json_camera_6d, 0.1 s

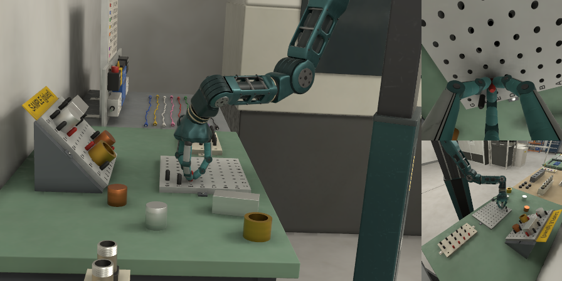R -52 88 1551, -6 97 24, 71 21 -67, 5, tips 0 -10 151, 9 5 151, -10 6 151. Base. Camera 499, 6 -97 -24
{"arm": {"position": [-0.052, 0.088, 1.551], "rotation": [0.702, -0.129, 0.700, 0.709, 0.215, -0.672], "gripper": 0.005, "thumb": [0.000, -0.010, 0.151], "index": [0.009, 0.005, 0.151], "middle": [-0.010, 0.006, 0.151]}, "base": [0.000, 0.000, 0.000]}

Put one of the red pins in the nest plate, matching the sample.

{"arm": {"position": [-0.052, 0.090, 1.552], "rotation": [0.702, -0.129, 0.700, 0.709, 0.214, -0.671], "gripper": 0.016, "thumb": [0.000, 0.010, 0.138], "index": [-0.018, -0.011, 0.129], "middle": [0.015, -0.009, 0.131]}, "base": [0.000, 0.000, 0.000]}
